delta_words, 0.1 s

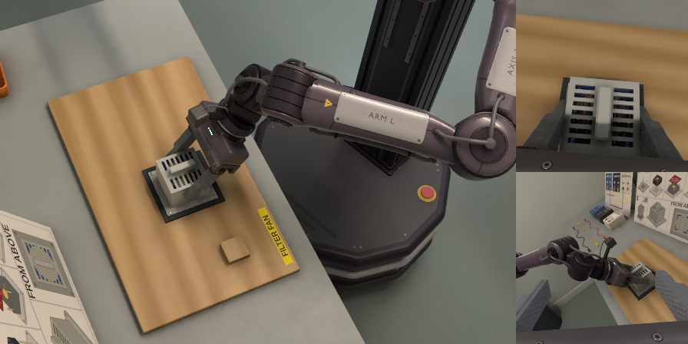R -69 934 998, 21 31 -93, -91 41 -6, 110. L -42 1222 723, -56 78 -27, -43 0 90, 67. Base. Camera 1276, 6 86 51, 100 -7 0

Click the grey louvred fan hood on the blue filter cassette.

R right 0 L left 1 down 1 tipaway 0 close 10 B500500500
